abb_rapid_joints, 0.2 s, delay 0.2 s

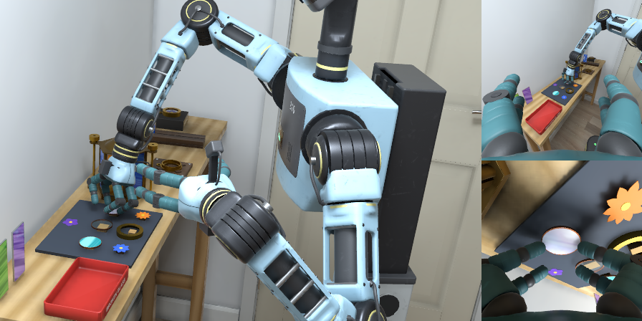R joints -61 139 29 111 -96 27 122, 482 -199 879, 27 19 -94, -57 82 0, 36, tips 19 -26 111, 19 26 111, -19 26 111, -19 -26 111. L joints -6 31 46 127 -56 93 -132, 343 266 1185, 33 -94 -11, -94 -33 -3, 112, tips 19 66 131, 19 -66 131, -19 -66 131, -19 66 131. Torso joints 729. Base. Camera 412 1252 1632, -15 -91 -38, -99 12 10
T_ROB_R: MoveAbsJ [-61.4,139.3,28.8,111.4,-95.6,27.1,122.2], vmax, fine, tool0;
T_ROB_R: g_MoveTo 36.4;
T_ROB_R: Set_thumb [18.6,-26.4,110.9];
T_ROB_R: Set_index [18.6,26.2,110.6];
T_ROB_R: Set_middle [-18.6,26.2,110.6];
T_ROB_R: Set_ring [-18.6,-26.2,110.7];
T_ROB_L: MoveAbsJ [-5.6,30.9,46.5,127.4,-55.9,92.6,-132.4], vmax, fine, tool0;
T_ROB_L: g_MoveTo 111.7;
T_ROB_L: Set_thumb [18.6,66.1,131.0];
T_ROB_L: Set_index [18.6,-66.1,131.0];
T_ROB_L: Set_middle [-18.6,-66.1,131.0];
T_ROB_L: Set_ring [-18.6,66.2,131.0];
Set_torso [729.4];
Set_base [0.0,0.0,0.0];

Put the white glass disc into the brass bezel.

T_ROB_R: MoveAbsJ [-61.4,139.3,28.8,111.4,-95.6,27.1,122.3], vmax, fine, tool0;
T_ROB_R: g_MoveTo 29.9;
T_ROB_R: Set_thumb [18.6,-23.4,108.9];
T_ROB_R: Set_index [18.6,23.2,108.6];
T_ROB_R: Set_middle [-18.6,23.2,108.6];
T_ROB_R: Set_ring [-18.6,-23.2,108.6];
